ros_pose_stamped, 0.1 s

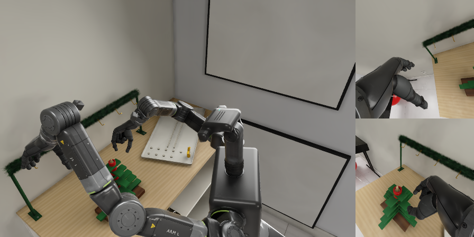R 514 -85 295, 0 43 -90, 100 -3 -1, 22, tips 15 21 124, 15 73 126, 6 43 74, -10 40 66, -21 39 60. L 594 203 479, 0 0 -100, -100 0 0, 96, tips 15 12 123, 21 -106 124, 4 -106 125, -13 -107 122, -28 -104 102. Base. Camera 90 654 1031, 18 -79 -58, -98 -21 -2
right_pose: {position: {x: 0.5135, y: -0.0853, z: 0.2946}, orientation: {x: -0.702, y: -0.677, z: -0.153, w: 0.158}}
right_gripper: {position: 0.0216}
right_thumb: {thumb_x: 0.0146, thumb_y: 0.0212, thumb_z: 0.1240}
right_index: {index_x: 0.0150, index_y: 0.0727, index_z: 0.1256}
right_middle: {middle_x: 0.0060, middle_y: 0.0431, middle_z: 0.0740}
right_ring: {ring_x: -0.0103, ring_y: 0.0404, ring_z: 0.0659}
right_little: {little_x: -0.0212, little_y: 0.0390, little_z: 0.0596}
left_pose: {position: {x: 0.5944, y: 0.2032, z: 0.4786}, orientation: {x: 0.707, y: -0.707, z: -0.002, w: 0.001}}
left_gripper: {position: 0.0960}
left_thumb: {thumb_x: 0.0150, thumb_y: 0.0120, thumb_z: 0.1231}
left_index: {index_x: 0.0211, index_y: -0.1056, index_z: 0.1242}
left_middle: {middle_x: 0.0040, middle_y: -0.1062, middle_z: 0.1253}
left_ring: {ring_x: -0.0125, ring_y: -0.1069, ring_z: 0.1215}
left_little: {little_x: -0.0281, little_y: -0.1044, little_z: 0.1022}
base: {forward: 0.0000, left: 0.0000, turn_left: 0.000}

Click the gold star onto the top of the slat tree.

right_pose: {position: {x: 0.4803, y: -0.1331, z: 0.2768}, orientation: {x: -0.697, y: -0.678, z: -0.161, w: 0.168}}
right_gripper: {position: 0.0154}
right_thumb: {thumb_x: 0.0146, thumb_y: 0.0252, thumb_z: 0.1250}
right_index: {index_x: 0.0150, index_y: 0.0677, index_z: 0.1256}
right_middle: {middle_x: 0.0058, middle_y: 0.0436, middle_z: 0.0736}
right_ring: {ring_x: -0.0104, ring_y: 0.0408, ring_z: 0.0651}
right_little: {little_x: -0.0206, little_y: 0.0387, little_z: 0.0598}
left_pose: {position: {x: 0.5941, y: 0.2022, z: 0.4788}, orientation: {x: 0.707, y: -0.707, z: -0.002, w: 0.001}}
base: {forward: -0.0001, left: 0.0000, turn_left: 0.000}
